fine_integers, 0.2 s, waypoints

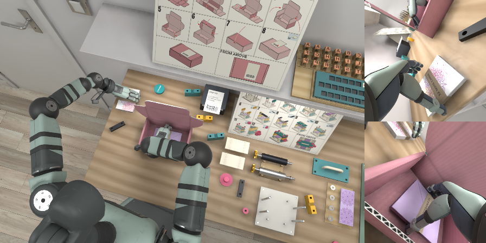R 467 47 796, 3 -4 -100, 99 15 2, 81, tips 12 -16 101, 17 90 104, 3 90 105, -11 91 101. L 585 294 811, 20 0 -98, -16 99 -3, 81, tips 12 18 99, 18 -98 99, 3 -98 100, -10 -98 98. Base. Camera 173 -190 1980, 32 15 -94, 38 -92 -1
46661,4720,79643,20182,23431,-151,8060,1214,-1557,10131,1731,9039,10364,326,9027,10467,-1065,9104,10145,58509,29431,81125,-2342,29293,-182,8060,1249,1841,9910,1781,-9779,9897,321,-9826,10016,-1047,-9794,9773,0,0,0

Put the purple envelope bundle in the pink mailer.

46593,4739,83063,20187,23439,-157,8060,1246,-2013,9852,1731,10139,9664,326,10127,9867,-1062,9719,9787,58554,29493,79192,-2344,29306,-198,8060,1249,2241,9610,1781,-9679,9997,321,-9726,10116,-1053,-9755,9800,-3,-25,-1
